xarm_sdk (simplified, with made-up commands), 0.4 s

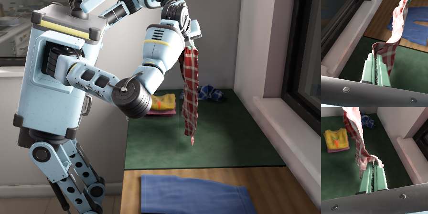R 492 -156 1252, 36 71 -61, 92 -19 33, 2. L 496 60 1284, 40 -68 -61, -91 -23 -34, 3. Base. Camera 301 -1441 1533, 6 92 -38, 100 -6 0
right.set_servo_cartesian([491.6, -156.2, 1251.6, 151.3, -46.3, 99.9])
right.set_gripper_position(15)
left.set_servo_cartesian([495.5, 60.0, 1283.5, -151.0, -45.7, -97.4])
left.set_gripper_position(19)
base.move(0.0, 0.0, 0.0)

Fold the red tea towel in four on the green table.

right.set_servo_cartesian([484.3, -161.4, 1276.6, 152.7, -42.2, 107.0])
right.set_gripper_position(0)
left.set_servo_cartesian([488.0, 60.0, 1283.4, -152.0, -42.4, -108.5])
left.set_gripper_position(0)
